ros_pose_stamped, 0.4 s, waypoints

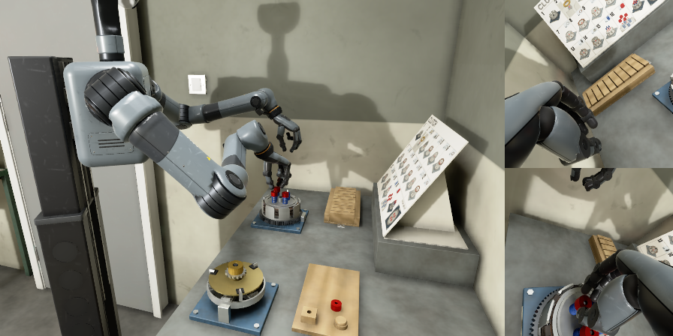R 518 74 125, 0 0 -100, 94 34 0, 18, tips 16 31 123, 25 65 124, 6 65 124, -13 42 57. L 625 253 205, 0 1 -100, -86 51 0, 13, tips 17 -32 124, 25 -62 124, 6 -61 124, -13 -40 66. Base. Camera 193 -963 524, 22 93 -30, 97 -23 -1
right_pose: {position: {x: 0.5176, y: 0.0739, z: 0.1251}, orientation: {x: 0.574, y: 0.819, z: 0.000, w: 0.001}}
right_gripper: {position: 0.0180}
right_thumb: {thumb_x: 0.0160, thumb_y: 0.0308, thumb_z: 0.1231}
right_index: {index_x: 0.0252, index_y: 0.0654, index_z: 0.1242}
right_middle: {middle_x: 0.0056, middle_y: 0.0652, middle_z: 0.1242}
right_ring: {ring_x: -0.0134, ring_y: 0.0416, ring_z: 0.0573}
left_pose: {position: {x: 0.6248, y: 0.2533, z: 0.2046}, orientation: {x: -0.495, y: 0.869, z: 0.004, w: 0.003}}
left_gripper: {position: 0.0128}
left_thumb: {thumb_x: 0.0168, thumb_y: -0.0321, thumb_z: 0.1236}
left_index: {index_x: 0.0248, index_y: -0.0616, index_z: 0.1243}
left_middle: {middle_x: 0.0056, middle_y: -0.0614, middle_z: 0.1243}
left_ring: {ring_x: -0.0131, ring_y: -0.0398, ring_z: 0.0664}
base: {forward: 0.0000, left: 0.0000, turn_left: 0.000}

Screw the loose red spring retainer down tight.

right_pose: {position: {x: 0.5190, y: 0.0724, z: 0.1257}, orientation: {x: 0.146, y: 0.989, z: -0.002, w: 0.000}}
right_gripper: {position: 0.0213}
right_thumb: {thumb_x: 0.0170, thumb_y: 0.0278, thumb_z: 0.1231}
right_index: {index_x: 0.0250, index_y: 0.0657, index_z: 0.1242}
right_middle: {middle_x: 0.0056, middle_y: 0.0653, middle_z: 0.1242}
right_ring: {ring_x: -0.0133, ring_y: 0.0407, ring_z: 0.0659}
left_pose: {position: {x: 0.6252, y: 0.2547, z: 0.2043}, orientation: {x: -0.495, y: 0.869, z: 0.004, w: 0.003}}
left_gripper: {position: 0.0129}
left_thumb: {thumb_x: 0.0169, thumb_y: -0.0322, thumb_z: 0.1236}
left_index: {index_x: 0.0246, index_y: -0.0616, index_z: 0.1243}
left_middle: {middle_x: 0.0056, middle_y: -0.0613, middle_z: 0.1242}
left_ring: {ring_x: -0.0133, ring_y: -0.0398, ring_z: 0.0660}
base: {forward: 0.0000, left: -0.0001, turn_left: 0.000}
